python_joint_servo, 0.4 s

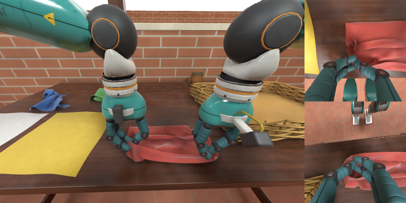R joints 77 55 -81 120 75 -78 -5, 361 -139 38, 1 0 -100, 3 100 0, 0, tips 0 -5 146, 12 5 148, -12 2 147. L joints 87 41 -87 109 -101 74 -5, 381 58 37, 0 0 -100, -4 -100 0, 0, tips 0 5 143, 12 -5 145, -12 -6 145. Torso joints 479. Base. Head 0 29. Camera 199 0 260, 88 0 -48, 0 -100 0
right.servo_j([1.352, 0.962, -1.413, 2.095, 1.311, -1.356, -0.094])
right.gripper.move(0.000)
right.move_thumb(0.000, -0.005, 0.146)
right.move_index(0.012, 0.005, 0.148)
right.move_middle(-0.012, 0.002, 0.147)
left.servo_j([1.513, 0.722, -1.521, 1.905, -1.756, 1.299, -0.084])
left.gripper.move(0.000)
left.move_thumb(0.000, 0.005, 0.143)
left.move_index(0.012, -0.005, 0.145)
left.move_middle(-0.012, -0.006, 0.145)
torso.move(0.479)
base.move(0.000, 0.000, 0.000)
head.move(0.001, 0.500)

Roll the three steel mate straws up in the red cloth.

right.servo_j([1.385, 0.986, -1.411, 2.126, 1.347, -1.363, -0.084])
right.move_thumb(0.000, 0.010, 0.139)
right.move_index(0.012, -0.008, 0.141)
right.move_middle(-0.012, -0.008, 0.141)
left.servo_j([1.532, 0.748, -1.504, 1.955, -1.734, 1.319, -0.056])
left.move_thumb(0.000, -0.002, 0.140)
left.move_index(0.012, 0.001, 0.143)
left.move_middle(-0.012, 0.001, 0.143)
